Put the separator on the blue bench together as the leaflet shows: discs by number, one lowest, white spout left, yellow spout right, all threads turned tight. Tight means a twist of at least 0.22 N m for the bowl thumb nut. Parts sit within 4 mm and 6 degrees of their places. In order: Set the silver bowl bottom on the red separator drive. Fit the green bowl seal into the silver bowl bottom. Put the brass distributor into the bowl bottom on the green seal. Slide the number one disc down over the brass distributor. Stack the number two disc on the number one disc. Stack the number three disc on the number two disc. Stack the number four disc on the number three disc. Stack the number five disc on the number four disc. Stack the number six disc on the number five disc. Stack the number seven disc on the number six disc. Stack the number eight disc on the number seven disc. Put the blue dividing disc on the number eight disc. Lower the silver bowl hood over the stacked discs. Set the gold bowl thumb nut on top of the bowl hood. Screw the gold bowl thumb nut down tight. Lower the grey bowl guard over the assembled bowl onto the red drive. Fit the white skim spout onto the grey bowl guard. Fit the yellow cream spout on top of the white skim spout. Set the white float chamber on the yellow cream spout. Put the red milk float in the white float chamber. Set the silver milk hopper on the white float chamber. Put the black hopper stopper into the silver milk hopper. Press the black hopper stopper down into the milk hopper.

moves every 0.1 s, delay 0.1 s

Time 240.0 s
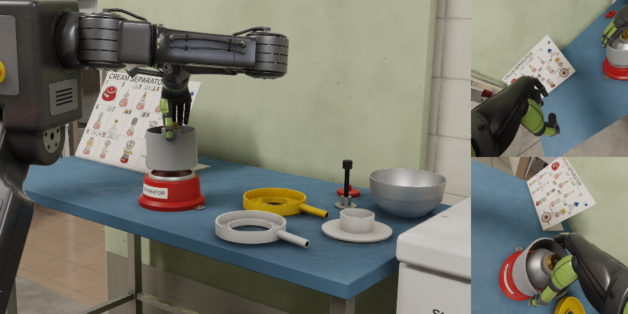C512 R462583697500600501490499599096t516476617i521614619m505613623r488610620l472605602e517528616 L386550731500600500428500431025t516481606i517426607m507457574r490460566l479460559e295500691

R500512499
R499511499
R499508500
R499506500
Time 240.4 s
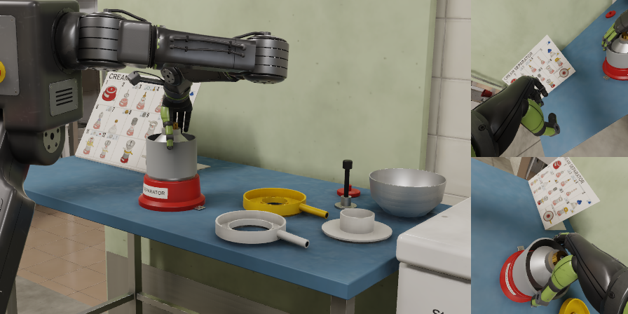C512 R462589697498600502489498599096t516476617i521614619m505613623r488610620l472605602e517530615 L386550731500600500428500431025t516481606i517426607m507457574r490460566l479460559e295500691

hold
R499500499
hold
hold
R500498499t496507503i499489504m501490502r501495502
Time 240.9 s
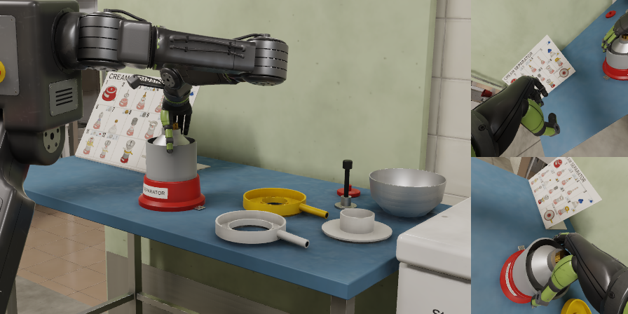C512 R462590697498600502489498599096t516476617i521614619m505613623r488610620l472605602e517531615 L386550731500600500428500431025t516481606i517426607m507457574r490460566l479460559e295500691

R500497499t498502501i499496502m500497501r500498501
R500496499t500499499i500501499m500501499r500501499l500501499
R499495499t503498498i500503498m500503498r500503498l500503498
R499492499t504495496i500504496m500504496r500505497l500505496
R500487499500502500500t498503501i500498501m500498500r500499500l500502499e501492501
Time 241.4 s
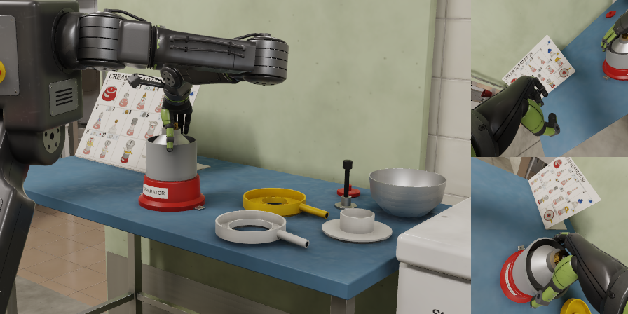C512 R462589697498600502489498599096t517474616i521616618m504615622r488612619l472607601e517531615 L386550731500600500428500431025t516481606i517426607m507457574r490460566l479460559e295500691

R502477497500509500500t497514506i499494504m500492503l500499501
R505471492500517499500t497521508i499489505m500490503
R515484479500522499500t499502501i500495503m499496502r500498502
R526503465500524500500t499497500i500498502
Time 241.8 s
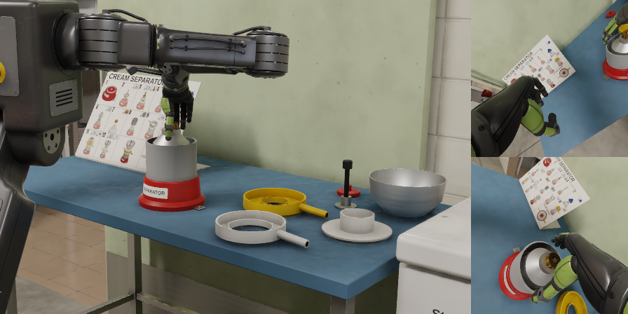C512 R463581696499600502503498600096t516485620i521611621m505609623r488612619l472608600e518527615 L386550731500600500428500431025t516481606i517426607m507457574r490460566l479460559e295500691

R534515457500526500500t500496499
R536518454500528499500t500502502i500499501r500499500
R536518453500528499500t500507502i500496501m500498500
R535518454500527500500t500502501i500499500m501500500
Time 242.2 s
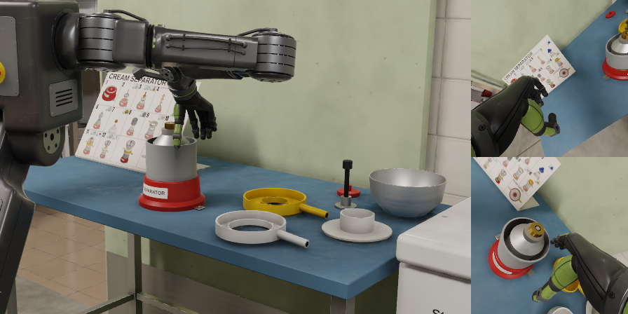C512 R477585679500600503541497591096t515483620i521609622m504609624r488610620l472607600e520528599 L386550731500600500428500431025t516481606i517426607m507457574r490460566l479460559e295500691

R535518454499527500500l500501499
R536518454499528499500m500501500
R536517454499528499500l500500499
R535517455500527499500
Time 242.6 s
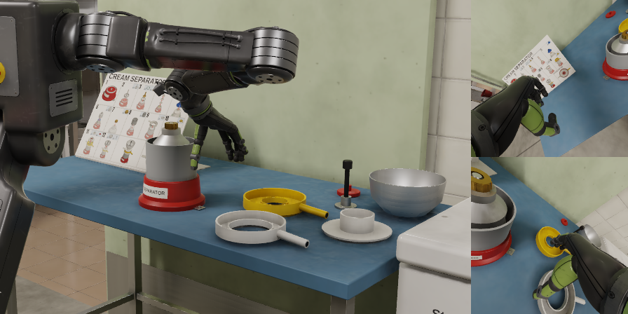C512 R493594659501600503575497566096t515485622i521608623m504609624r488610620l472606601e519525581 L386550731500600500428500431025t516481606i517426607m507457574r490460566l479460559e295500691

R535518454500527499500l500501499
R533519457499527500500l500501499
R523526470499525499500
R511533484500521499500l499501499
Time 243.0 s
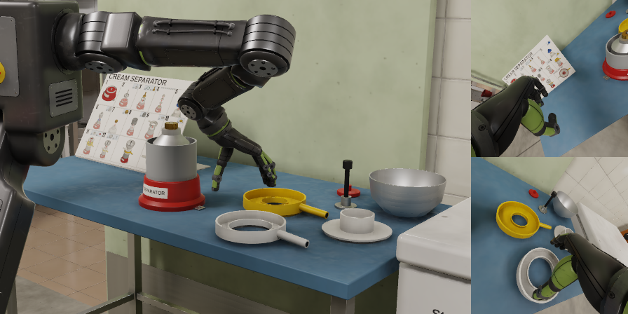C512 R509602639502600502595497531096t515485621i521608623m504609624r488610620l473603603e516520570 L386550731500600500428500431025t516481606i517426607m507457574r490460566l479460559e295500692

R503528495500513500500
R500517499
R499508500l499504498
R499503499500501499500
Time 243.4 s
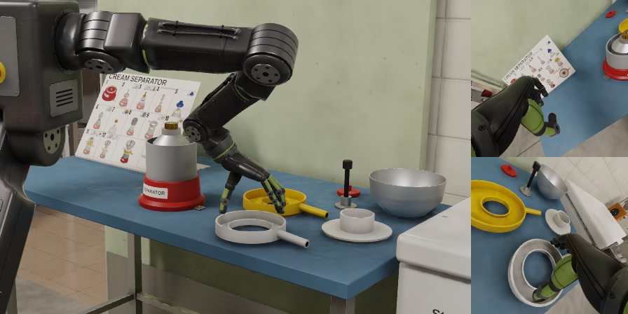C512 R512614635503600501599497510096t515485621i521608623m504609624r488610620l473601604e518525577 L386550731500600500428500431025t516481606i517426607m507457574r490460566l479460559e295500692

Rl500503498
R499499500500500500500l500502498
Rl500503498
hold
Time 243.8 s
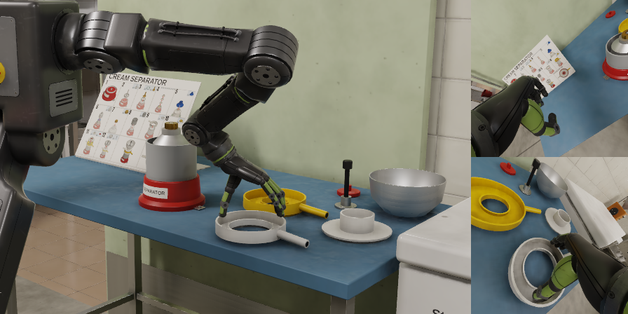C512 R512615635503600501600497509096t515485621i521608623m504609624r488610620l473605602e518525578 L386550731500600500428500431025t516481606i517426607m507457574r490460566l479460559e295500692

R499499500
R498502500
R498507499
R499512499
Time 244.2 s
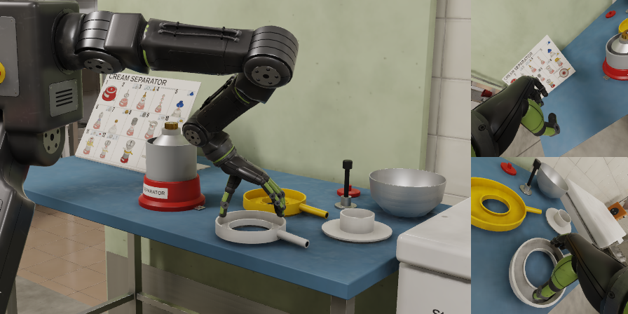C512 R512615636503600501600497509096t515485621i521608623m504609624r488610620l472608600e518526578 L386550731500600500428500431025t516481606i517426607m507457574r490460566l479460559e295500692

R499514500
R498512500
R499508499
hold
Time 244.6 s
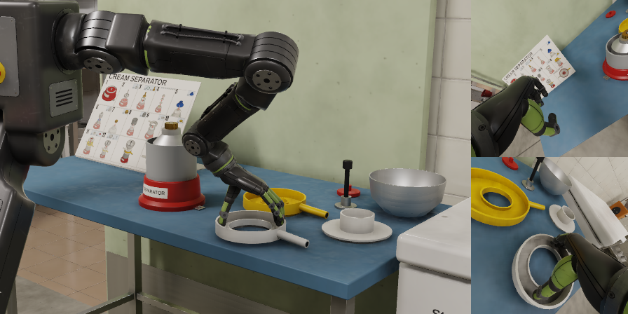C512 R512621636503600501600497509096t515485621i521608623m504609624r488610620l472608600e518529581 L386550731500600500428500431025t516481606i517426607m507457574r490460566l479460559e295500692

hold
Rt500505502i500497502m500496502r500495502l500495503
hold
R499499500i500495502m500496501r500495501
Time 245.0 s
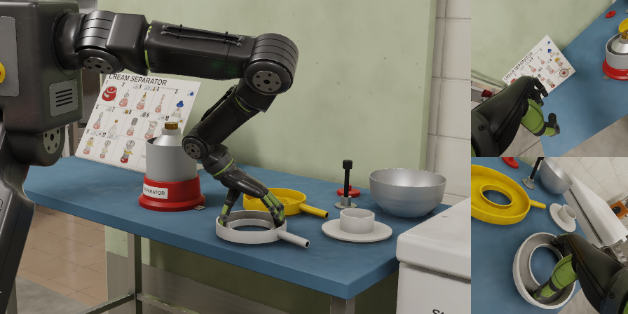C512 R512622635503600501600497509096t515486622i521608623m504608624r488609621l472606601e518529582 L386550731500600500428500431025t516481606i517426607m507457574r490460566l479460559e295500692

Rt500503501i500495501m500495500r500495500
Ri500497501m500495500r500496500
Ri500503499m500499500r500495500
Ri500496501m500498500r500495500l500504498
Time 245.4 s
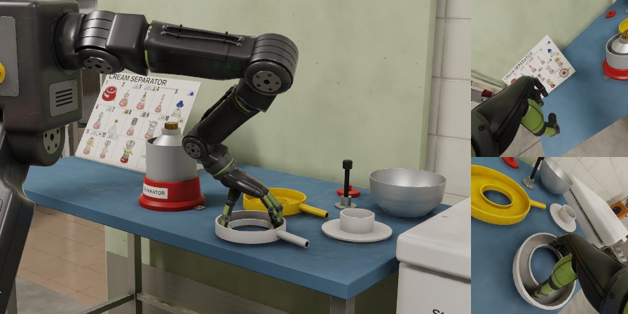C512 R512622636503600501600497509096t515488623i521603625m504603625r488601622l472603603e518529582 L386550731500600500428500431025t516481606i517426607m507457574r490460566l479460559e295500692

R499499499t500513503i500489502m500495501l500503498
Rt500523504i500484503m500492501l500501499
Rt500527504r500496501
Rt500530504i499484501m500489500l500501499
Ri499483501
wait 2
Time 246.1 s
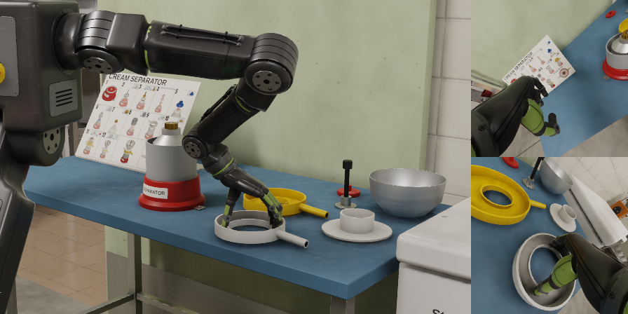C512 R512622636503600501600497509094t515490624i521599625m504601625r487598622l472606601e518529582 L386550731500600500428500431025t516481606i517426607m507457574r490460566l479460559e295500692

R499492499
R499485499500499500500
R499480500500495500500
R499477500500490500500
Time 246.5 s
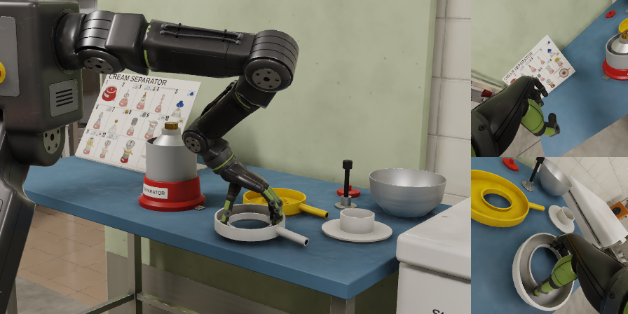C512 R512618636502600501599498511094t515490624i521599625m504600625r487597622l472606600e518527580 L386550731500600500428500431025t516481606i517426607m507457574r490460566l479460559e295500692

R500471500500482499500
R499465499500476500500e487476460
R499461500500472500500e480475453
R497461501501471500500
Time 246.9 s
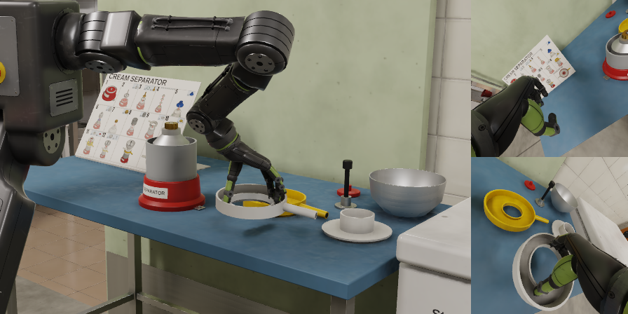C512 R512605636502600501592497539094t515490624i521599625m504600625r487597622l472606600e515519568 L386550731500600500428500431025t516481606i517426607m507457574r490460566l479460559e295500692

R495464504500470500500
R493467508500470500500
R490471513500470500500
R486474517500470500500
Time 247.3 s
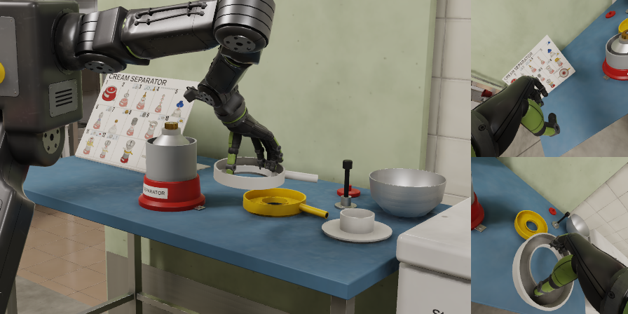C512 R510590638502600502565497576094t515490624i521599625m504600625r487597622l472606600e506508552 L386550731500600500428500431025t516481606i517426607m507457574r490460566l479460559e295500692

R482478521500470500500
R480482524500470500500
R478484527500470500500
R477485528500470500500
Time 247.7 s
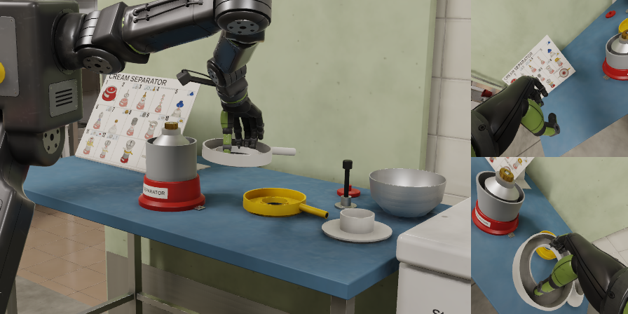C512 R502582648501600502525498597094t515490624i521599625m504600625r487597622l472606600e505501554 L386550731500600500428500431025t516481606i517426607m507457574r490460566l479460559e295500692

R476486528500470500500e515510521
R476486529501470500500e517522521
R476485529501470500500
R476485528500470500500
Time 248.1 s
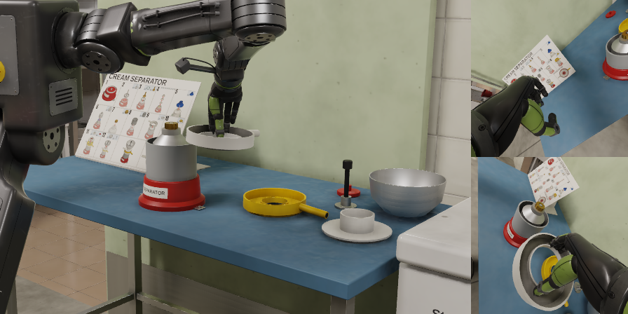C512 R492576661500600503480497598094t515490624i521599625m504600625r487597622l472606600e512505564 L386550731500600500428500431025t516481606i517426607m507457574r490460566l479460559e295499692

R475485528500470500500
R475485529501470500500
R475486529501470500500
R476486528501470500500
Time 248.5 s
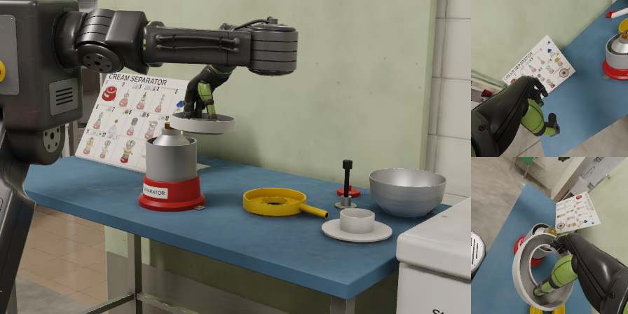C512 R481570674499600502439497579094t515490624i521599625m504600625r487597622l472606600e518522580 L386550731500600500428500431025t516481606i517426607m507457574r490460566l479460559e295499692

R476485528500470500500
R475485528500471500500
R475486529501471500500
R476488527501470500500
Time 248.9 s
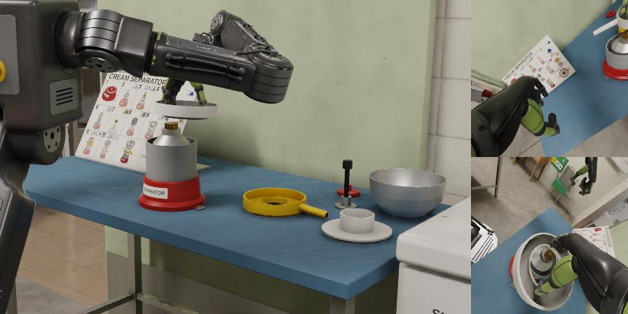C512 R471564686497600502410497544094t515490624i521599625m504600625r487597622l472606600e518538606 L386550731500600500428500431025t516481606i517426607m507457574r490460566l479460559e295499692

R480496522500470500500
R486506515500472499500
R492515507500477499500t499529504m501490501r501498500
R498519501501484500500
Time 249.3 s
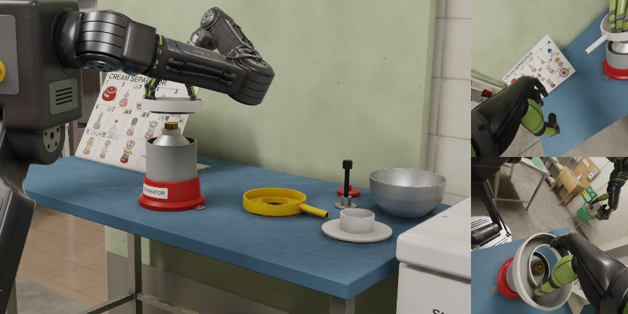C512 R463565696498600500400498498094t515490624i521599625m504600625r488597622l472606600e508542632 L386550731500600500428500431025t516481606i517426607m507457574r490460566l479460559e294499691

R500524498501491500500
R500526498
R500522499
R500516499e500504498
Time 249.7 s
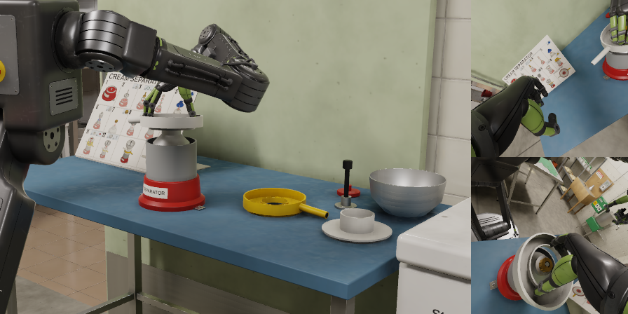C512 R464575695498600501401498490094t514490624i521599625m504601626r488597622l472606600e507546632 L386550731500600500428500431025t516481606i517426607m507457574r490460566l479460559e294499691

R499509499e501501499
R499503499
Rt501528504i498483502r500497500
hold
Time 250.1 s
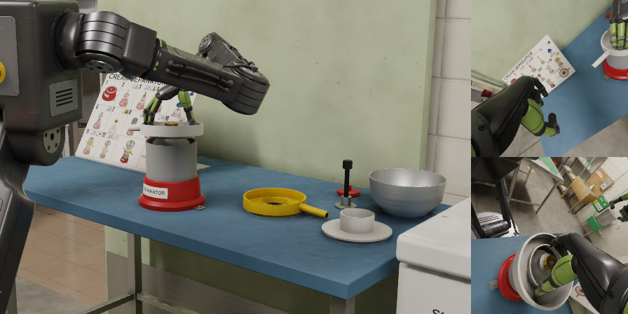C512 R463579696498600501400498491094t514490624i521599625m504601626r488597622l472606600e507547631 L386550731500600500428500431025t516481606i517426607m507457574r490460566l479460559e294500691

hold
R500500498503500500500
R499502497506500500500
R499504496507500500500
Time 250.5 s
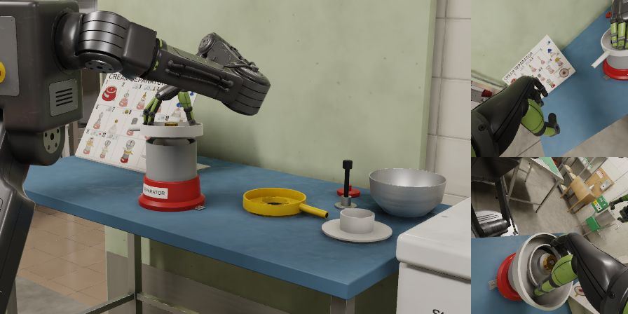C512 R463579695498600504400498490094t515490624i520599625m504600626r488596622l472606600e507547630 L386550731500600500428500431025t516481606i517426607m507457574r490460566l479460559e295500691

R499506497506500500500
R500507498
R499507499
R499504499
